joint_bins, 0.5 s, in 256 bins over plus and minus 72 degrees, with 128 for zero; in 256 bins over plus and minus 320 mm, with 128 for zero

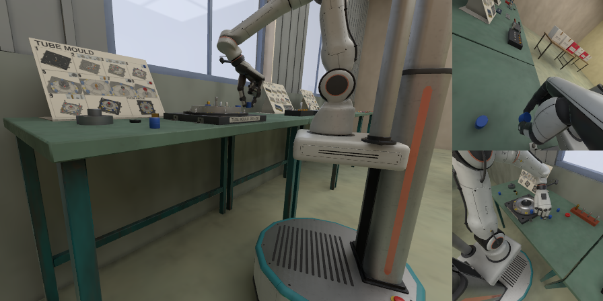R joints 4 5 113 -60 108 107, 426 -138 896, 1 0 -100, -75 -66 -1, 9, tips 21 43 176, 22 83 178, 9 63 91, -14 59 81, -31 59 73. Torso joints 378. Base. Camera 161 920 888, 33 -92 -21, -94 -34 3

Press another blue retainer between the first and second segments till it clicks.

87 103 151 122 116 112 0 128 128 128 128 128 128 128 128 127 128 129 127 128 128 127 128 128 128 128
